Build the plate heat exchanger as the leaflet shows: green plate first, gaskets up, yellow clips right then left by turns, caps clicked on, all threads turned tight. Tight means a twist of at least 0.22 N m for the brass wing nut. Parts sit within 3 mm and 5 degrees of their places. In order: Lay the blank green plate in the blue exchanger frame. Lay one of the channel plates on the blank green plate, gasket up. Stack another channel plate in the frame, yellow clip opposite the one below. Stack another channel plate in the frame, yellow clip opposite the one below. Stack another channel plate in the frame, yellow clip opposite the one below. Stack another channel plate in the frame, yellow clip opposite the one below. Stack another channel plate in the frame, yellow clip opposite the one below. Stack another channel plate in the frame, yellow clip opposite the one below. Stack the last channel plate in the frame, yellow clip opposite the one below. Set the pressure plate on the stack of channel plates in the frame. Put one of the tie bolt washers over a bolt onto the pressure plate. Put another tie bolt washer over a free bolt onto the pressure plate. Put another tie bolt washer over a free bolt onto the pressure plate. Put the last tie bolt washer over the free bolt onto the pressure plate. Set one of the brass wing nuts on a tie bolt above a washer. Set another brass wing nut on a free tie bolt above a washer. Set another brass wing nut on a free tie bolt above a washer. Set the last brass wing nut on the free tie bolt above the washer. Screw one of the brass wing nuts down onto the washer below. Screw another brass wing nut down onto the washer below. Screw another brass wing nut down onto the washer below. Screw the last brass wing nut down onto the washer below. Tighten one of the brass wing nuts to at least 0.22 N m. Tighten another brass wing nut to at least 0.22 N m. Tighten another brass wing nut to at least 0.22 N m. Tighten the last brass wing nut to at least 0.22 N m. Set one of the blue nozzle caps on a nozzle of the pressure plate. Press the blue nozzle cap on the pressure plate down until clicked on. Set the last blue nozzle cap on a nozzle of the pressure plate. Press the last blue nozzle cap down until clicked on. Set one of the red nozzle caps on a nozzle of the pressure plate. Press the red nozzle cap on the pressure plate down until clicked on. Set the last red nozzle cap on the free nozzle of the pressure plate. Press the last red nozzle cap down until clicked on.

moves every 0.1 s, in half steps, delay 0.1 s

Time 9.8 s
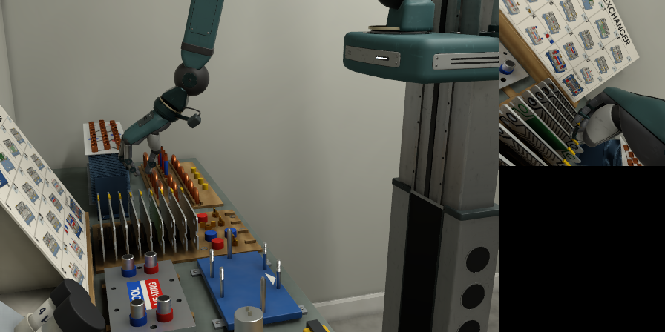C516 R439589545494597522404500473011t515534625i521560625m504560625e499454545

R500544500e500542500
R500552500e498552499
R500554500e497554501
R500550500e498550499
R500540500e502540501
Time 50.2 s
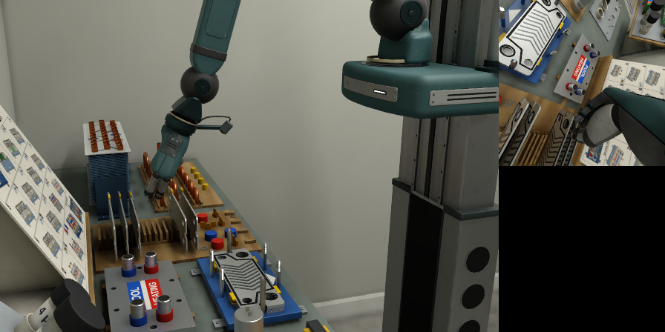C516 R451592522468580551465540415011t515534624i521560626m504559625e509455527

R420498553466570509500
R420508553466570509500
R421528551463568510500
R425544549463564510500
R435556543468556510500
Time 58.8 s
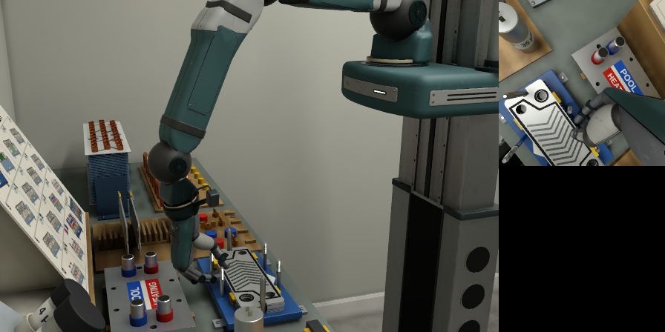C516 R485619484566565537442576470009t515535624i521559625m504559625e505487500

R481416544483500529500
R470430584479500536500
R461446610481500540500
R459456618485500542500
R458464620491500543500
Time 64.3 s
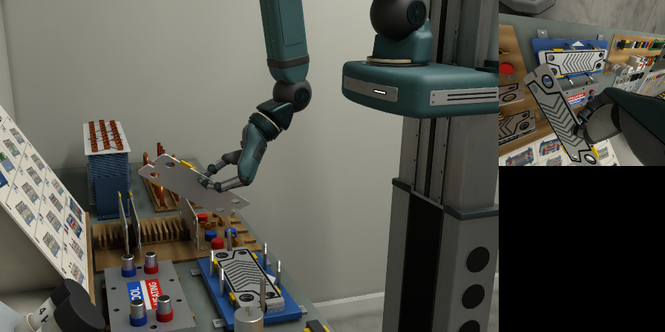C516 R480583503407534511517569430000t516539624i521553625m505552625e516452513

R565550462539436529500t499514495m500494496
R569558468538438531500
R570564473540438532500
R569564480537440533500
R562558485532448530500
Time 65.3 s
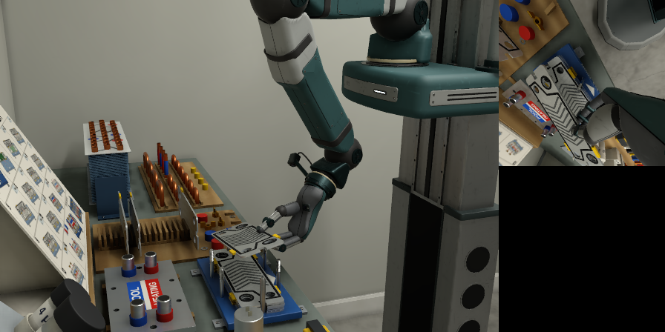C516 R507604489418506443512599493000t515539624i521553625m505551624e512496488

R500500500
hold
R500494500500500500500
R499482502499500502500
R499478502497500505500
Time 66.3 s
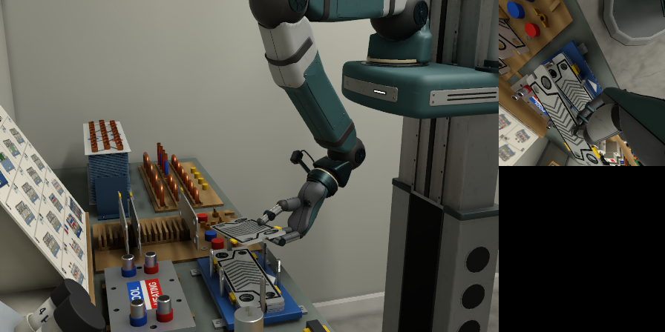C516 R507600490418499443506599489000t515539624i521553625m505551624e512498488

R502510501
R502520501
R502526501
R500528500
R500528500
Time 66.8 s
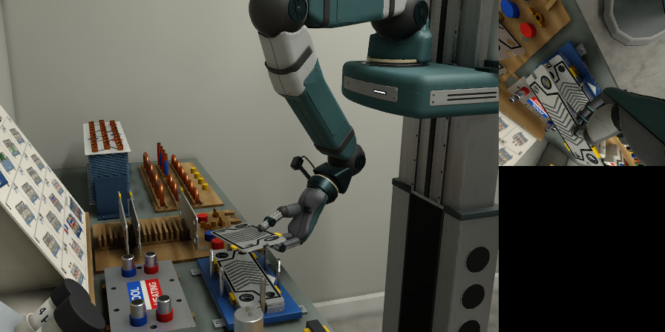C516 R507604490418499443506599489000t515539624i521553625m505551624e512501488

R498524499
R498526499
R498530499
R500534500
R500532500501500498500t499511496i500493497m500496498
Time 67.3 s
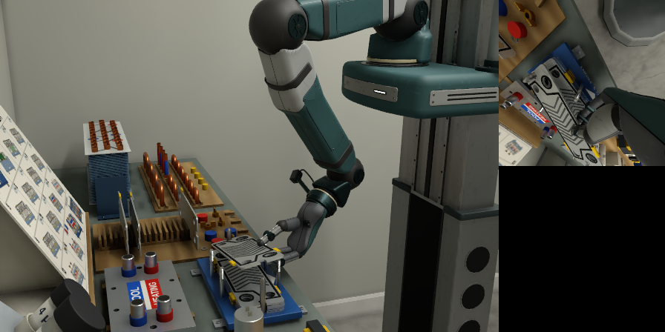C516 R506612490418499443506599489000t515539624i521553625m505552624e512508488

R500526500505500496500t500504499i500498499m500499499
R500516500507500490500t500499500i500501500m500501500
R498508499512500486500t500497500i500503500m500503500
R498504499515500483500t500497500i500504500m500503500
R496500498516500481500
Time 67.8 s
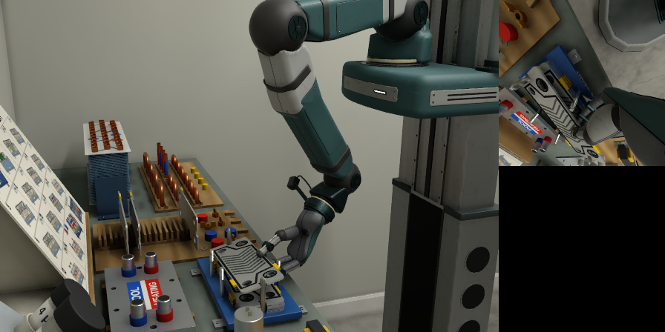C516 R506617489418508443513599495004t515536624i521555625m505554625e512509488

R496500498516500481500t500499500
R499502497516500481500
R503504499516500481500
R509504500514498482500
R516504504512498486500
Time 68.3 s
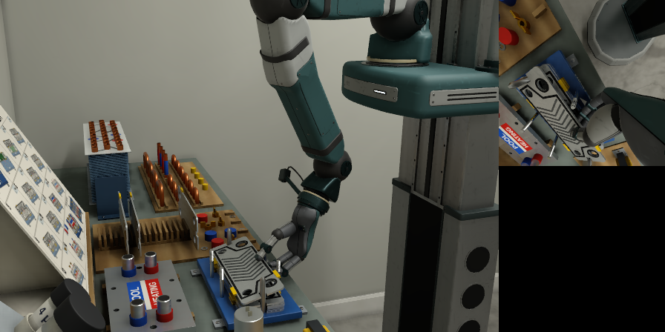C516 R506619489422529445529595509008t515535624i521558625m505556625e512496488

R516504504512498486500m500499499
R508502502513498484500
R503502499515498485500
R503502499515498485500
R503504499512500486500
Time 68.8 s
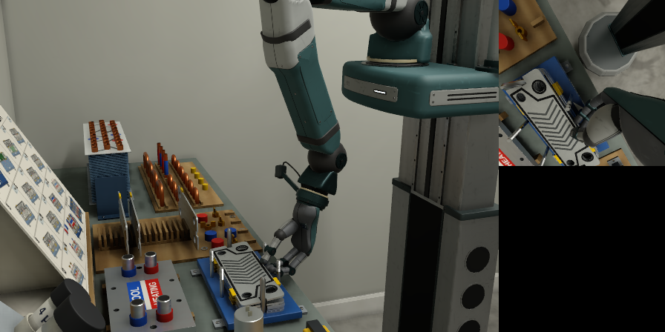C516 R509620490427545448541589520007t515535624i521558625m505556624e514489487

R501504498511500488500
R501502498506500492500
Rm500503501
Ri500501501
hold
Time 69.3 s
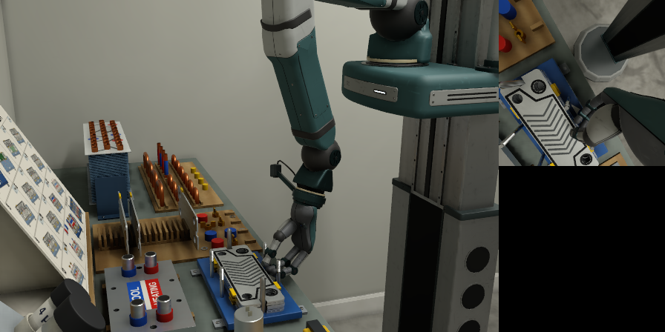C516 R510621490431553451547585525008t515535624i521558625m505557624e515484488

R500498500m500502500
R500486500
R501466503t500499500
R498436504498504499500
R492416507496514498500
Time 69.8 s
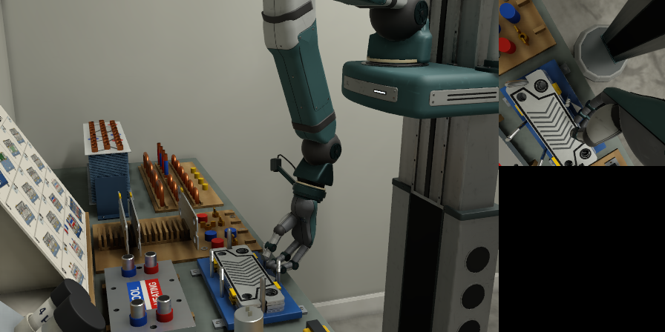C516 R510616490431553451547585525010t515535624i521559626m505559625e516481488

R471424512488536496500
R447446520483558493500
R430462522478570491500
R425466522475574492500
R424468524475574492500
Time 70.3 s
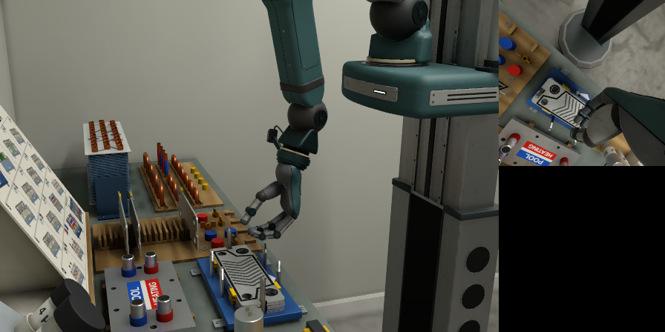C516 R499601495418552477555583492010t515534624i521559626m505559625e517462498

R425470526475572492500i500501500
R426474529474572493500
R429478533472572492500
R429484537471572494500
R430488540471572494500
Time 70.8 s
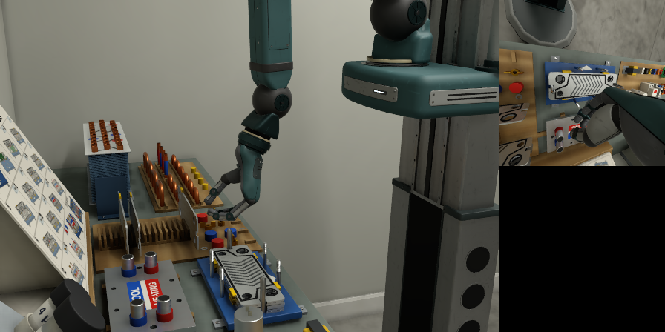C516 R480594503420557518539572442011t515534624i521560626m505559625e515454510

R432490544471572494500
R431492545471572496500
R431492545470572498500
R430492547468570497500
R430492547467570499500
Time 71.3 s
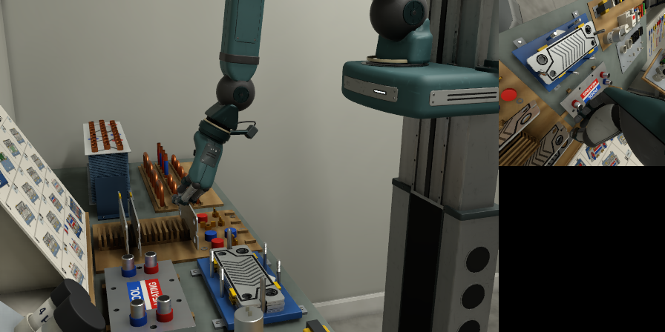C516 R464592516444569545494551414011t515534624i521560626m505559625e511454521

R430492552467570499500
R430492552466568500500
R428492552465570502500
R429498553463568501500
R429508553462568503500
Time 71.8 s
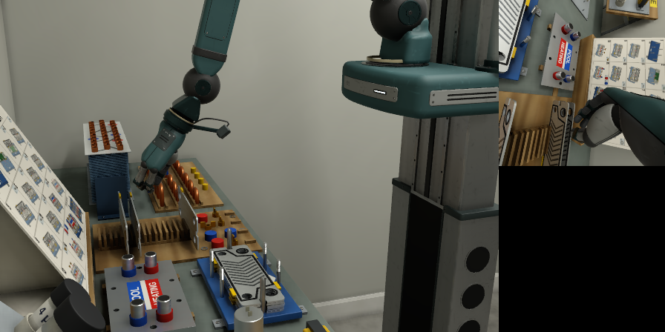C516 R447591528474584547441525423011t515534624i521560626m505559625e507456531

R429528553462566503500
R430546552463564506500
R439554543468554506500
R450554535472544506500
R467540524482530504500
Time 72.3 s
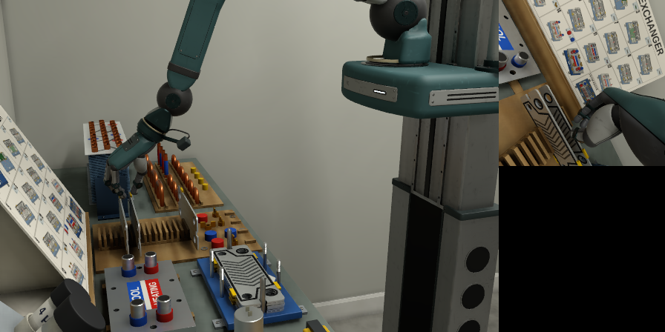C516 R431601540493596528408505460011t515534624i521560626m505559625e500468540

R481526515489518503500
R490512506495508502500
hold
hold
hold
R501506498
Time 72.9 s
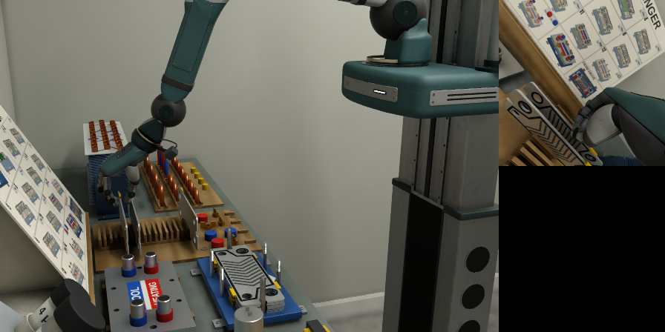C516 R427606542494597521404501471011t515534624i521560626m505559625e496475543

R501512498
R502518496499500502500
R502520496
R504518497
R503514499t500505500i500494499m500496500
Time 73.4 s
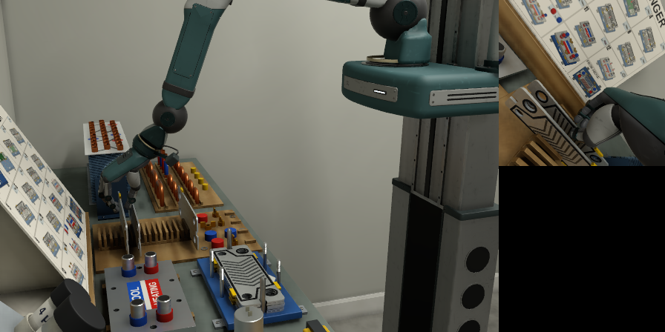C516 R427610542493598521404500471011t515534624i521560626m505559625e496478543

R500508500
Ri500494500
R500502500t500504500i500496500m500496500
Rt500499500i500501500m500496501
hold
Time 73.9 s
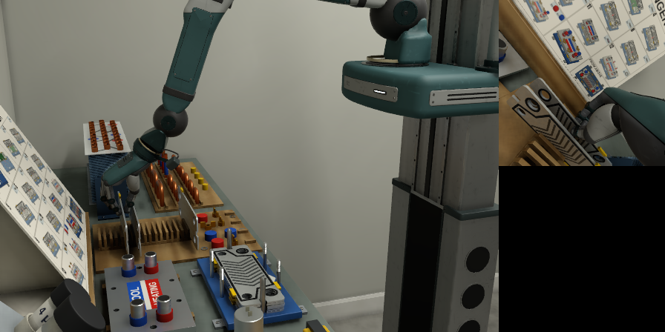C516 R427611542493598521404500471002t515538625i521554626m505555625e495479543

Rt500505498i500496499m500500499
R500498500t501513496i499491498m500499498
R500486500t502518494i499488496m500497497
R500472500
R499452502502498501500i499489495m500495497
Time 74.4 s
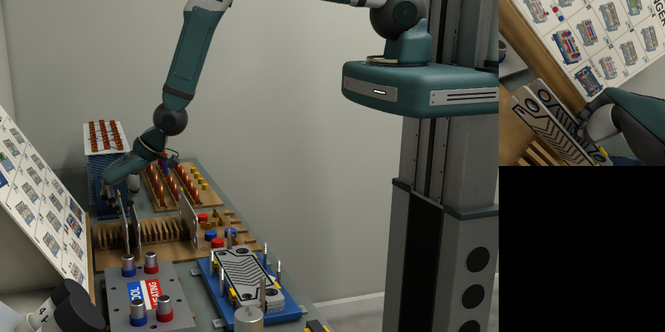C516 R427610542493598521404500471000t515539624i521553626m505554625e495479543

R499436502
R500408500m500496498
R505392496500500496500
R526406475497500480500
R551436450495498461500
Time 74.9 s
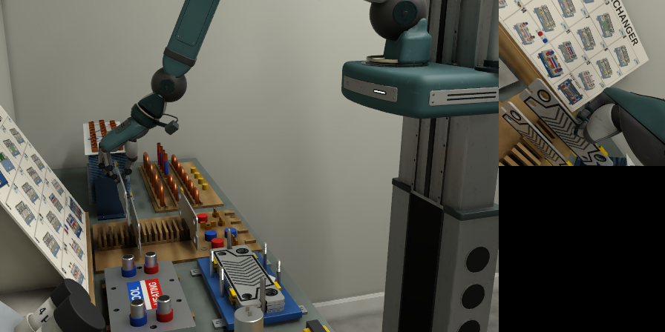C516 R428589541495598521404501471000t515540624i521553625m504554625e502463542

R572472427496498446500
R582492412498496438500
R589504407502496436500
R590508405506496436500
R590516405512496434500
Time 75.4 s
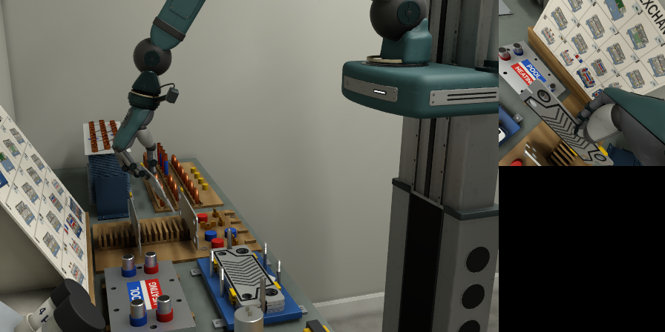C516 R449584522540589521416544468000t515540624i521553625m504554625e507455534

R590526405516494434500
R589542407521492434500
R586558412527492435500
R584570417531492437500
R578574423534492443500
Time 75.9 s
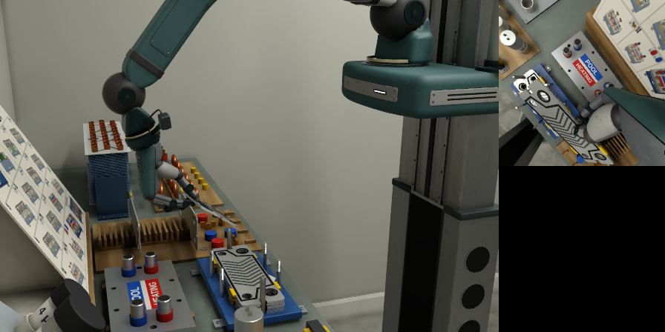C516 R473592498579550536456587476000t515540624i521553625m504554625e502474515

R569566437531492453500
R558554449528492463500
R540538467520494474500
R525524482514496482500
R510510494
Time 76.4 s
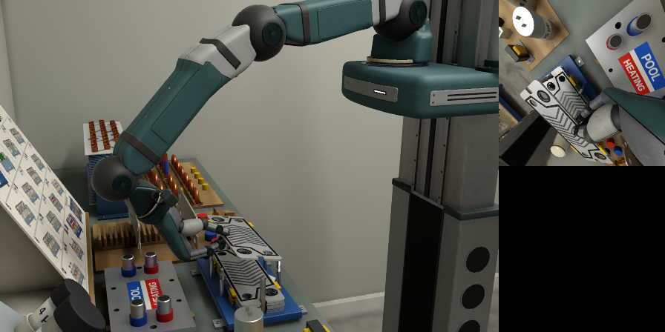C516 R488604484586511549489599497000t515539624i521553625m504554625e504512499

hold
hold
hold
hold
hold
R502508501501502503500
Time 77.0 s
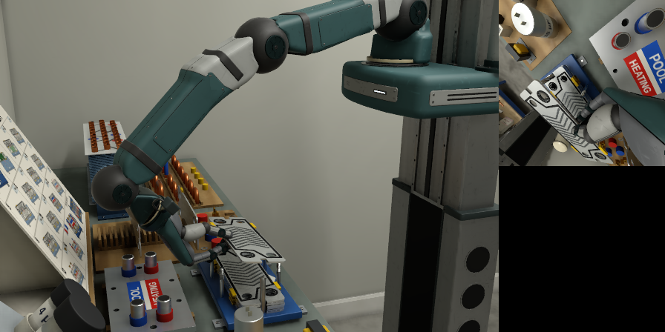C516 R489605484586508550491600499000t515539624i521553625m504554625e505517499

R502516501503504504500
R502526501503504504500
R500530500
R500532500
R500530500499500502500t501511496i500491496m500497498
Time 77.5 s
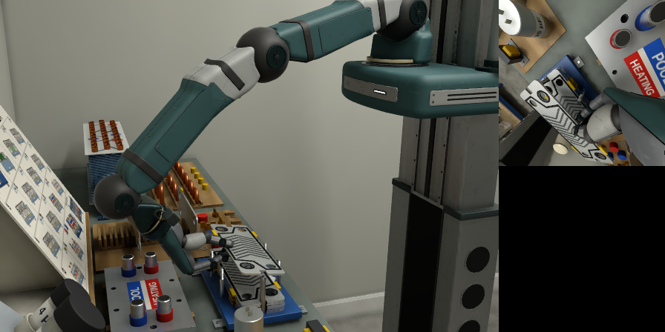C516 R489610484587510548489599500000t515539624i521553625m504554625e506522499

R502522501496500507500t500504499i500497499m500499500
R502512501493500514500t500499500i500501500m500501500
R502506501488500519500t500497500i500503500m500503500
R502508501488500519500t500497500i500504500m500504500
R496512500490500515500
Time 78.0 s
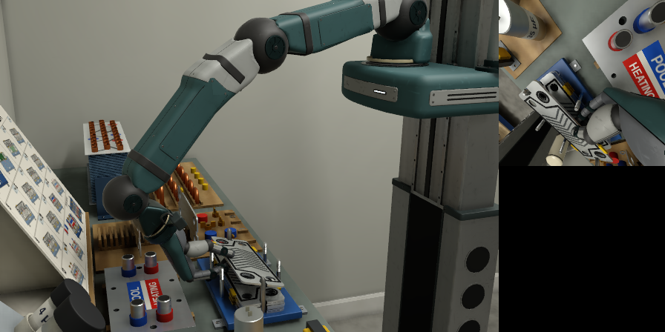C516 R489615484586521547479598494004t515537624i521555625m504557625e505518499

R490516497494502512500i499502500m500501500
R484514496494502511500
R484508496494502511500
R488504498492500511500
R494504499490500515500
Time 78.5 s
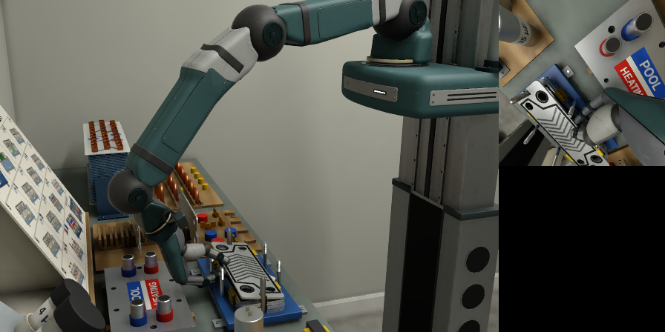C516 R486619483583532545469595489008t515535624i520558626m504559625e504512499

R497504501490500515500
R498502499494500512500
R498502499496500507500i500501500
R498500499t500499500i501501500
Rm500501500
